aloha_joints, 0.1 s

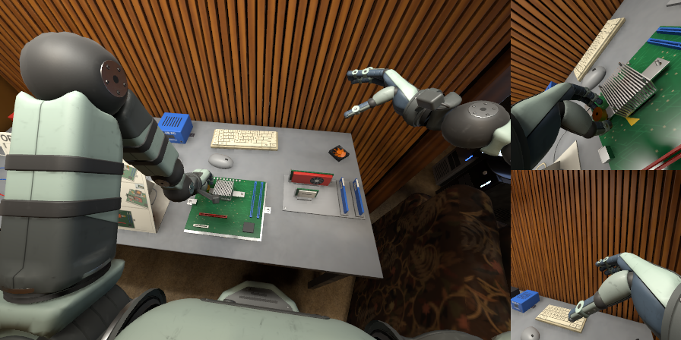R joints 143 68 49 120 12 3 -15, 529 -149 397, 26 82 -50, 94 -8 34, 81, tips 13 -10 103, 18 89 104, 3 90 105, -11 90 102. L joints 130 4 0 130 1 38 -2, 449 213 57, 2 0 -100, -100 -3 -2, 30, tips 13 -19 104, 20 -63 106, 5 -61 106, -8 -34 55. Torso joints 727. Base. Head 7 54. Camera 126 8 650, 58 7 -81, 12 -99 0
[2.264, 0.076, 0.000, 2.261, 0.021, 0.670, -0.040, 0.38, 0.013, -0.019, 0.104, 0.020, -0.063, 0.106, 0.005, -0.061, 0.106, -0.008, -0.034, 0.055, 2.491, 1.185, 0.857, 2.099, 0.213, 0.051, -0.268, 1.00, 0.013, -0.010, 0.103, 0.018, 0.089, 0.104, 0.003, 0.090, 0.105, -0.011, 0.090, 0.102, 0.727, 0.000, 0.000, 0.000, 0.121, 0.949]

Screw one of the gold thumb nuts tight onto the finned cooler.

[2.256, -0.021, 0.059, 2.258, 0.222, 0.649, 0.312, 0.36, 0.013, -0.019, 0.104, 0.020, -0.060, 0.106, 0.006, -0.060, 0.105, -0.008, -0.034, 0.055, 2.491, 1.185, 0.857, 2.099, 0.213, 0.051, -0.268, 1.00, 0.013, -0.010, 0.103, 0.018, 0.089, 0.104, 0.003, 0.090, 0.105, -0.011, 0.090, 0.102, 0.727, 0.000, 0.000, 0.000, 0.121, 0.949]
